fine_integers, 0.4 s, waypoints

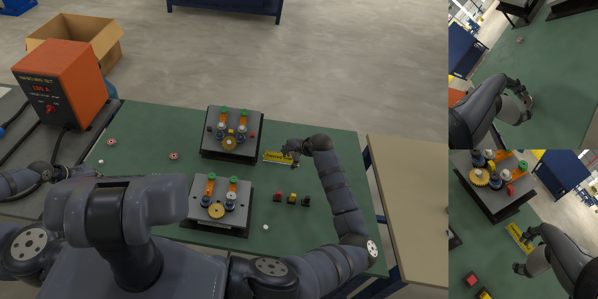R 620 -322 134, 0 0 -100, 94 34 0, 48, tips 15 15 124, 24 78 126, 6 78 125, -10 40 65, -21 39 59. L 420 395 43, 0 0 -100, -85 53 0, 30, tips 15 -24 124, 24 -69 126, 6 -68 125, -10 -40 60, -21 -40 55. Base. Camera -96 -145 938, 67 7 -74, 15 -99 4
61952,-32205,13362,18000,25725,44,4795,1530,1545,12429,2417,7840,12565,644,7840,12508,-981,3974,6546,-2143,3930,5943,42008,39520,4307,-15157,27469,-27,2956,1549,-2381,12437,2384,-6896,12554,608,-6778,12548,-967,-3997,6042,-2085,-4015,5458,0,0,0

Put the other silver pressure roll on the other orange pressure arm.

62007,-32263,13303,18004,25729,48,4837,1544,1465,12428,2335,7882,12484,641,7845,12504,-985,3986,6506,-2129,3924,5906,42932,29854,6443,-12677,28679,-7,1390,1641,-4188,11933,2283,-5981,12239,610,-5775,12145,-971,-4001,5808,-2127,-4116,5118,-7,0,4
